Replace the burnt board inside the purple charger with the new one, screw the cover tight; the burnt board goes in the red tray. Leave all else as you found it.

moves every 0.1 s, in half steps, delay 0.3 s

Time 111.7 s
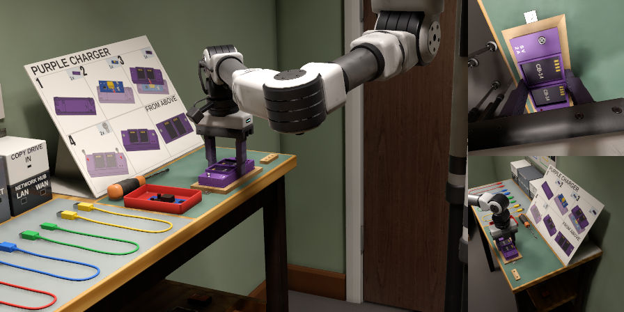C517 R489625637500600500413500549057e518569552

hold
hold
hold
R500500500500500500510
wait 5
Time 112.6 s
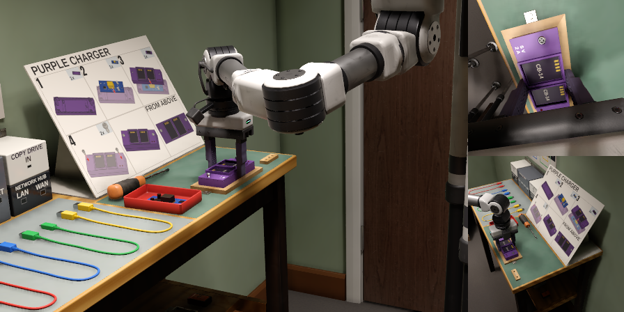C517 R489625637500600500413500549057e518569552

hold
R500486500
R500470500
R491450495498516502500
R478438492495534505500
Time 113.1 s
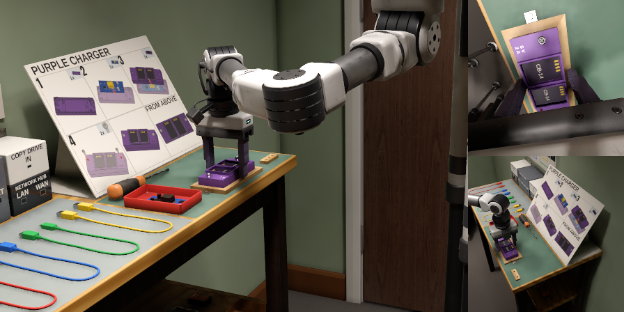C517 R489625637500600500413500549067e518568552

R463446484489554508500
R452466482486570513500
R448482481487580517500
R446486481491580518500
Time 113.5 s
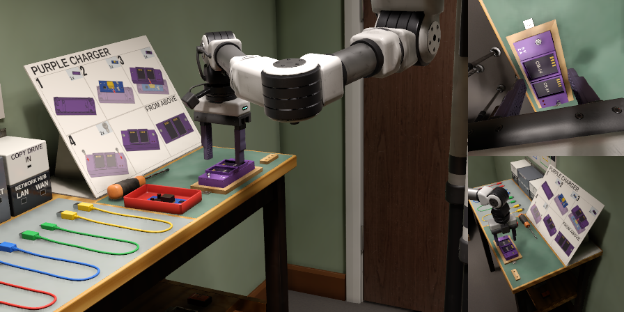C517 R486614636497600498421499562067e517560552

R446488481493580519500
R446490483496580521500
R447494485498582521500
R447494487502582520500
